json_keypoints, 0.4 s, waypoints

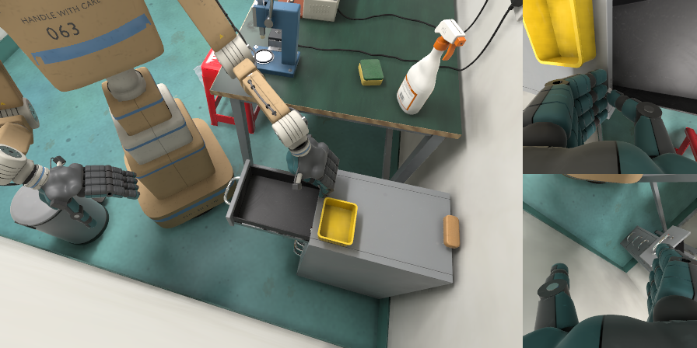R 396 -193 705, 24 41 -88, -5 91 41, 156, tips 0 -96 181, 43 93 184, 14 93 184, -14 93 184, -43 93 184. L 629 417 637, 29 28 -91, -65 -65 -40, 0, tips 0 8 177, 43 -16 182, 14 -16 182, -14 -16 182, -43 -16 182. Camera 912 92 1448, -44 19 -88, 48 87 -5
{"right": {"points": [367.9, -241.6, 811.1, 400.9, -273.3, 669.3, 391.8, -112.3, 741.0], "thumb": [0.0, -95.9, 180.6], "index": [42.7, 93.0, 183.6], "middle": [14.2, 93.0, 183.6], "ring": [-14.2, 93.0, 183.6], "little": [-42.7, 93.0, 183.6]}, "left": {"points": [594.4, 383.7, 746.4, 622.8, 410.8, 632.6, 635.7, 423.8, 640.6], "thumb": [0.0, 7.6, 177.2], "index": [42.7, -16.1, 182.1], "middle": [14.2, -16.1, 182.1], "ring": [-14.2, -16.0, 182.1], "little": [-42.7, -16.1, 182.1]}}

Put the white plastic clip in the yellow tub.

{"right": {"points": [367.6, -241.5, 811.2, 400.7, -273.3, 669.5, 391.5, -112.3, 741.0], "thumb": [0.0, -95.8, 180.6], "index": [42.7, 92.8, 183.7], "middle": [14.2, 92.8, 183.7], "ring": [-14.2, 92.8, 183.7], "little": [-42.7, 92.8, 183.7]}, "left": {"points": [598.3, 387.5, 750.7, 623.6, 411.5, 635.4, 636.7, 424.7, 642.8], "thumb": [0.0, 6.9, 176.9], "index": [42.7, -15.8, 182.3], "middle": [14.2, -15.8, 182.3], "ring": [-14.2, -15.8, 182.3], "little": [-42.7, -15.8, 182.3]}}
